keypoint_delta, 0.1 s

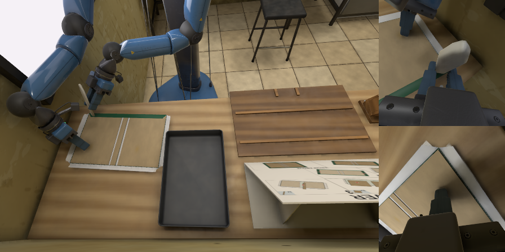R -448 604 264, 28 94 -19, -78 34 53, 0. L -441 566 422, -56 57 -60, -73 1 69, 23. Base. Camera 620, -8 88 48, 100 9 0

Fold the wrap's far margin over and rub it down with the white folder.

R499501499 L524505499520502484487503516 B500500500
